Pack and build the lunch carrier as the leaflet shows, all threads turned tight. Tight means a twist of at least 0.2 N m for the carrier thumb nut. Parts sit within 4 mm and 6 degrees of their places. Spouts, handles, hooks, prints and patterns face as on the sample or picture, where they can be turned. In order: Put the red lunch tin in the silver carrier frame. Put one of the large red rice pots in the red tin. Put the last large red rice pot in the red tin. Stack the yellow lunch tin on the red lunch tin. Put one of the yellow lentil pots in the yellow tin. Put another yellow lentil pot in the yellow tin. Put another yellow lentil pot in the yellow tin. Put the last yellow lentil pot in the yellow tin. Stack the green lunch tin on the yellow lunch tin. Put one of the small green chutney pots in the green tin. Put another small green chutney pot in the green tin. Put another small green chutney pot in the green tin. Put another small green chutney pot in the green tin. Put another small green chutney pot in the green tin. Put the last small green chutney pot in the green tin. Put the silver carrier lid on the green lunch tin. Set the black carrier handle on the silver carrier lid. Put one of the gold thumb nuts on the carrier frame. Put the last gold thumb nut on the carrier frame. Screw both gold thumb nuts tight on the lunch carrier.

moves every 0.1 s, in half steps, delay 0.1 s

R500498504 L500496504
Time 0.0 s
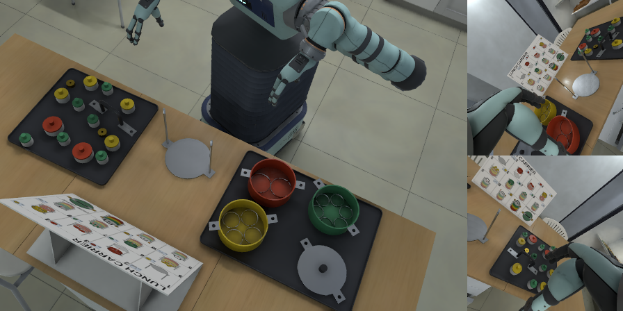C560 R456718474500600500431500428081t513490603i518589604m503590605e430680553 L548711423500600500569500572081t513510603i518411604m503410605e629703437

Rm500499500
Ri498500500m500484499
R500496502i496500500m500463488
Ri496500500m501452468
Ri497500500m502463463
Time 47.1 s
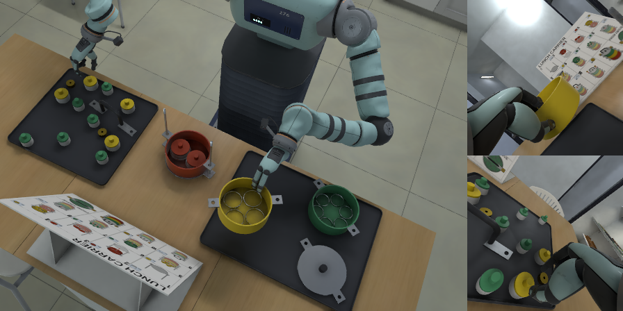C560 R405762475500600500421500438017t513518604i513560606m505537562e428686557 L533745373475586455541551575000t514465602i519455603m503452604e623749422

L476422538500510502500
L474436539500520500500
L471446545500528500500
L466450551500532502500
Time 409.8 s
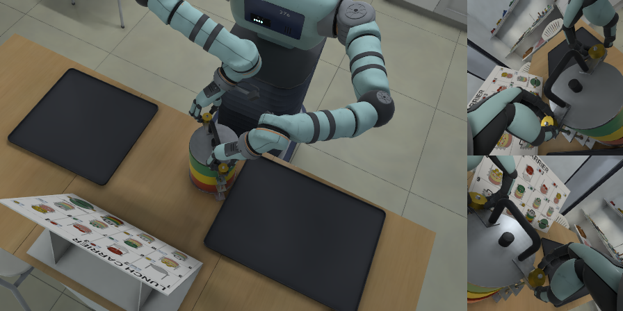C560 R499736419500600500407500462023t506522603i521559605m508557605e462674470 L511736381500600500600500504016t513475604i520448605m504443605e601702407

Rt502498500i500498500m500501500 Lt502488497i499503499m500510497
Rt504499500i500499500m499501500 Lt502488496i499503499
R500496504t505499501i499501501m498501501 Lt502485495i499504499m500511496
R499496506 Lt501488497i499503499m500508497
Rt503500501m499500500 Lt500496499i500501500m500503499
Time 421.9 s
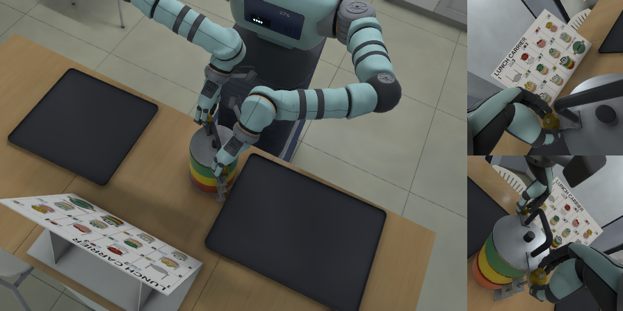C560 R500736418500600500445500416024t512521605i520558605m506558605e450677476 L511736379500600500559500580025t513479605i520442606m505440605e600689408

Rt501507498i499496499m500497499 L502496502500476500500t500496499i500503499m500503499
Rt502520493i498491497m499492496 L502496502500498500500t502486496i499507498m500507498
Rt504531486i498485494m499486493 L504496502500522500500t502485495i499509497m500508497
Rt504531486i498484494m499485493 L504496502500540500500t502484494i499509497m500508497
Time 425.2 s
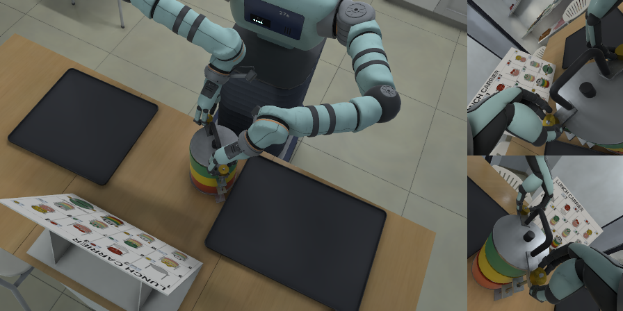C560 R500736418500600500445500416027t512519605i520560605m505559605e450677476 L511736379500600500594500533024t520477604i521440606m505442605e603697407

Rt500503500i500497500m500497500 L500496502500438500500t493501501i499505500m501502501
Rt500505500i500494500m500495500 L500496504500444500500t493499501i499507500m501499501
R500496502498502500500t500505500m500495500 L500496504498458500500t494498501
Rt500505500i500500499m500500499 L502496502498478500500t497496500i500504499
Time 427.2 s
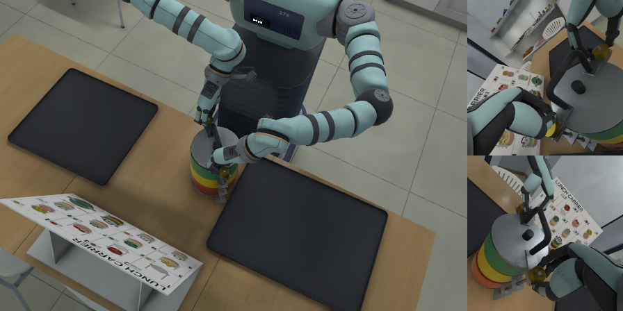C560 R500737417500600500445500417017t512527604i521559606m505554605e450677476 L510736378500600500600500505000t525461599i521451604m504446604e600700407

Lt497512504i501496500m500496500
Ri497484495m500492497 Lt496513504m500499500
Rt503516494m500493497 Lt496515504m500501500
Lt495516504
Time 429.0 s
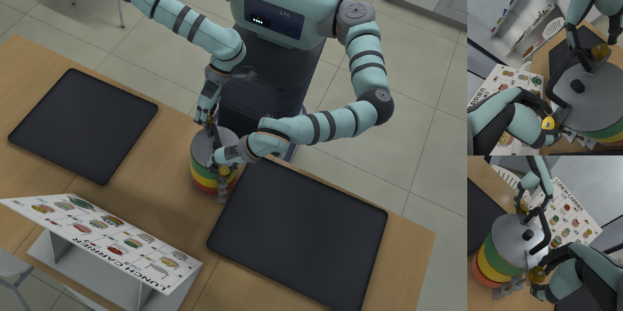C560 R500736418500600500445500417027t513520604i521561605m506558605e450677476 L511736379500600500600500505027t513480604i520441605m505441605e600701407

R502498498i499498500 L502496500
R504498496 L504496496500498500500
R504496498 L504496498500482500500
R502496500 L502498500500458500500
L500496504498434500500
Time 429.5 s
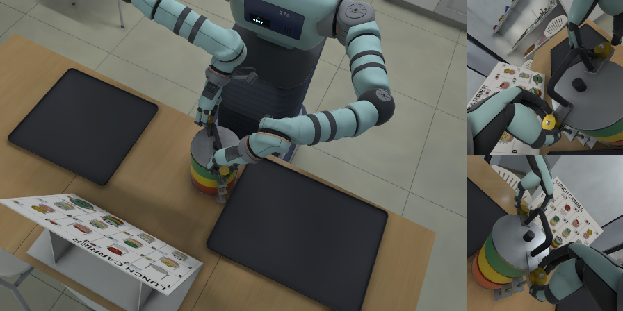C560 R500737417500600500445500417026t513520604i520559605m506559605e451677476 L511736378500600500599500511026t513480604i520441605m505441605e601700407

L502496504498416500500
L499496506500408500500
Rt500502500i500497500m500498500 L500496504500408502500t499498500i500502500e465450510
Rt500504500i500495500m500496500 L500496502500424502500t499496500i500504500
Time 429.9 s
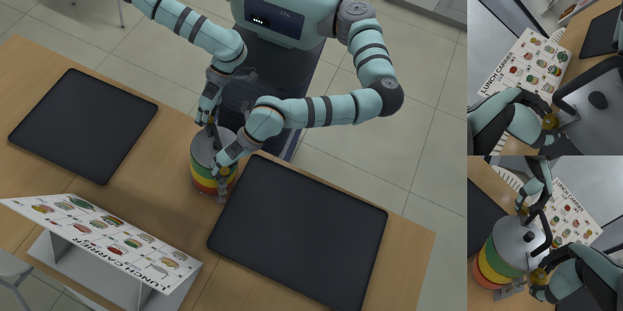C560 R500736417500600500445500417026t513520604i520559605m506559605e451677476 L511736378501600500577499564027t513480604i520441605m505440605e602691408

L500496502500446500500
Rt500501501i500501500m500498501 L500496504500470500500t500497500i500499500
Rt501511497i499494498m499496498 L500496504500494500500t501500500i499500500
Rt502523492i498488496m499490496 L502496502500518500500t501491498i499505499m500505499
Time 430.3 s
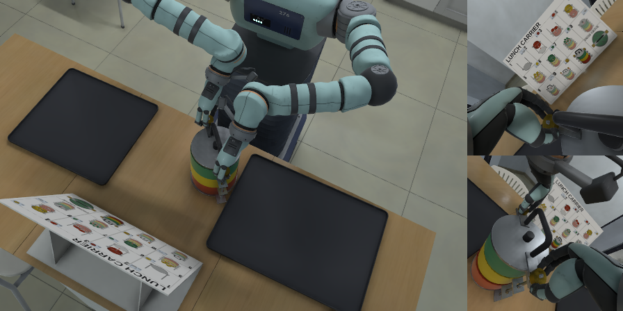C560 R500736417500600500445500417023t513521605i520557606m506556605e451677476 L511736378500600500543500590023t512478604i520443605m505441605e596684410

Rt503527489i498485495m499488494 L504496500500538500500t502484495i499509498m500508497
L504498500500548500500t501486496i499508498m500507498
Rt503526489i498483495m500487495 L504498500500550500500t500484495i499509498m500507498
Rt502527489 L502496498500550500500t499482493i498510497m500508497
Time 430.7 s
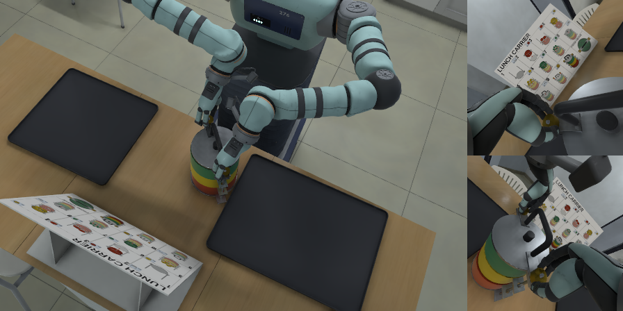C560 R500737417500600500445500417019t513525604i520557605m505555605e451678476 L511736378500600500563500577019t515475604i520444605m505443604e600688409

Rt502527488m500486494 L502496498500550500500t498479492i498512496m500510496
Rt502529487i496482494m499485494 L502496500500548502500t496476490i498513496m500511496
Rt502528487i496483494m499486494 L500496500500544502500t494474489i498515495m500511496
Rt502527488m500487494 L500496500500534500500t493473487m500512495
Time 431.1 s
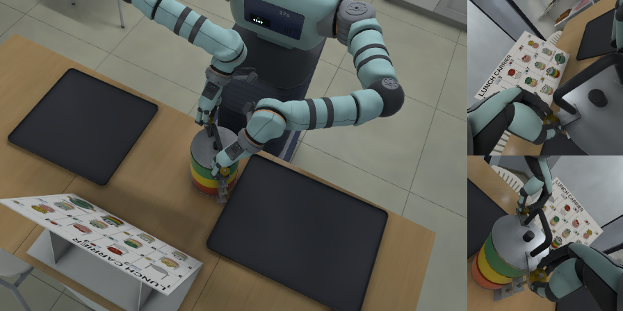C560 R500737417500600500445500417018t514524604i521556605m505555605e451677476 L511736377500600500587500549017t520474603i519445605m505444604e604693408

Rt502525489i498483494 L502496500500524500500t495480492i499511496m500509497
Rt501524490 L502496500500514500500t497494498i500503499m500503499
Ri498484495m500488495 Lt500502500i500498500m500499500
Rt503523491m499489495 Lt499503500i500497500
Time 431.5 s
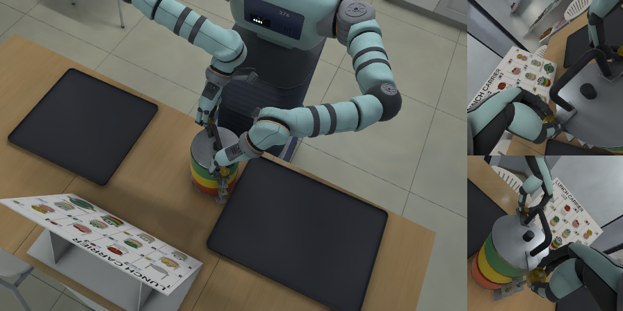C560 R500737416500600500445500417018t512525604i521556606m506555605e451677476 L511736377500600500595500532014t521472603i520447605m505444604e603696407

Rt503522492 Lt499503500i500497500m500498500
Rt504521492i496485495m499490496 Li500498500
hold
Li499499500
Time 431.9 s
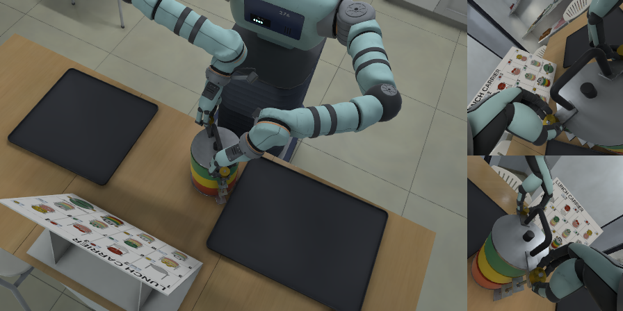C560 R500737416500600500445500417018t512525604i521556606m505554605e451677476 L511736377500600500595500531022t521476603i520443605m505442604e603696407

Rt503513496i498490497m500494498 L500498504
Rt501505499i500497499m500498499 L499498506
Rt500499500i501500500m500501500 L499496508
Rt500499500i500501500m500501500
Rt500499500i500502500m500502500
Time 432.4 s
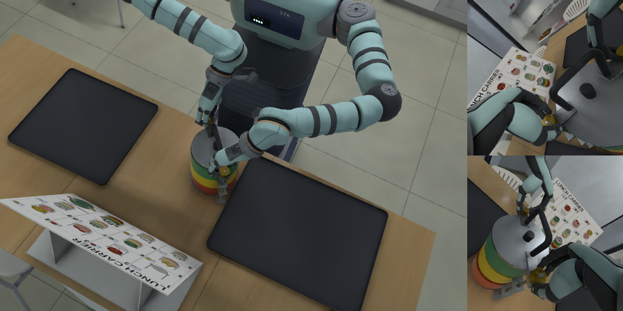C560 R500737417500600500445500417021t511523604i521558606m505556605e451677476 L511736378500600500595500531022t521476603i519442605m505441604e603696407

Rt500498500i500503500m500502500
Ri500503500m500503500
hold
Rt501498500i499500500m500501500
Ri499499500
hold
Ri500499499
hold
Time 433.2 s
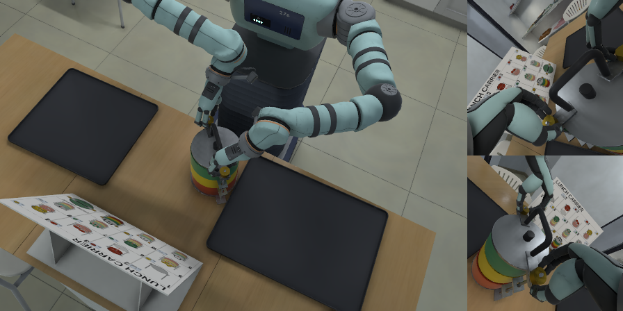C560 R500737417500600500445500417027t512520604i520560606m505559605e451677476 L511736378500600500595500531022t521476603i519442605m505441604e603696407

Ri500499500
hold
hold
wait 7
R502496500t500498500i499501499m500502500 L502496500t500502500i500498500m500498500
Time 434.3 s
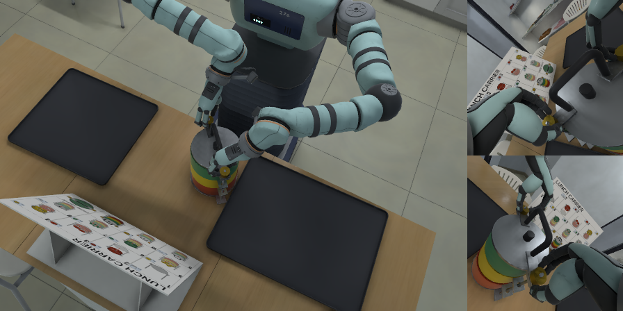C560 R500737417500600500445500417027t512520604i520560606m505559605e451677476 L511736378500600500595500531022t521476603i519442605m505441604e603696407

Rt501496500i499504499m500504500 L504496496t497506501i501496500m500495500
Lt495507501i501496500
Ri500503500 Lt494506501m500498501
Rt500503500i501498500m500497500 Lt494498501i501502501m500502501
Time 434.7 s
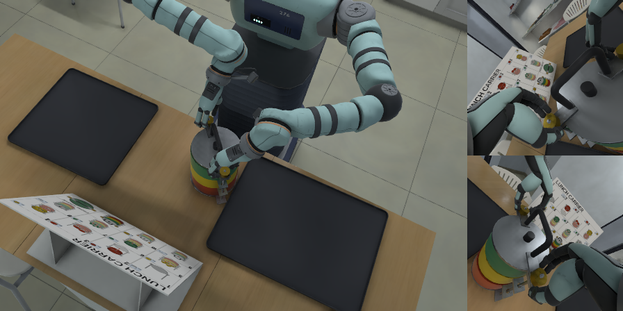C560 R501736416500600500445500417034t513516604i519563605m505562605e451677475 L512736377500600500595500531031t518482604i520438605m505437605e604696407

Rt500505500i501492500m500491500 Lt496495500i500508500m500508500
Ri500490500m500490500 Li500509500m500510500
Rt500504500i500496500m500495500 Lt499495500i500506500m500505500
Rt500503500i500502500m500502499 Lt500498500i500499500m500499500
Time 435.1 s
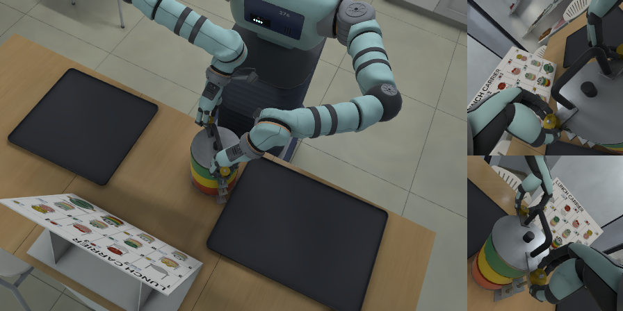C560 R500736416500600500445500417023t513520604i520557605m505556606e451677475 L512736377500600500595500531023t513479604i520444605m505444605e604696407

Rt500499500i499500500m500499499 Lt501490498i499504499m500503499
Rt500509498i499494499m500493498 Lt502481494i498509497m500509496
Rt501518494i498489497m500488496 Lt503474490i498514495m499513494
Rt502525491i498486496m499486495 Lt503476490i498514495
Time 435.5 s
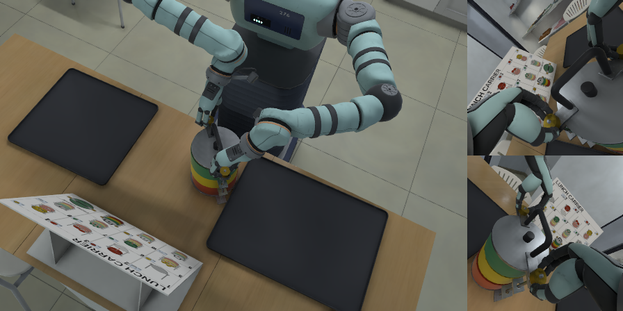C560 R501736416500600500445500417021t513522604i520557605m505555605e451677475 L512736377500600500595500531020t513476604i520444605m505444605e604696407

Lt503475490i498515495m499513495
Rm499487494
Ri499487496 Li498514496
Rt501516495i499490498m501490497
Ri499491498
hold
R502498502t500517495i498490497m500490496
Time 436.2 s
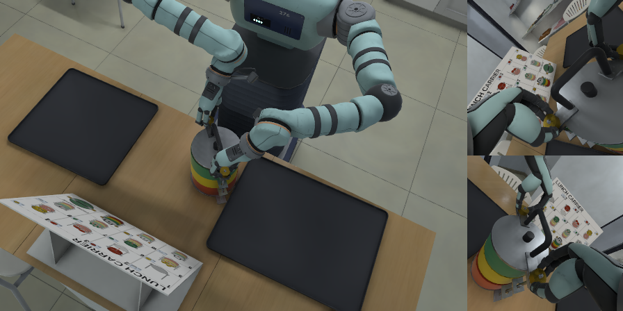C560 R501736416500600500445500417019t514523604i520556605m505555605e451677475 L512736377500600500595500531019t512476604i520445605m504445605e604696407

Rt500518494
R502494502t501519493i498489496m499489495 L502494502
R502492502t501521493m499488495 L502492502
R502490502t501522492i499488496m499487494 L502490502
R500488504t502524491i499488496 L502488504
